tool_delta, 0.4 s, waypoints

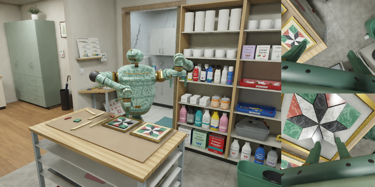R -113 593 1528, 0 100 0, -19 0 98, 40. L 297 337 1519, 0 100 0, 99 0 13, 110. Base. Camera 1555, 0 26 97, 100 0 0

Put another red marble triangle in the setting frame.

R500500490500500500500 L500500500
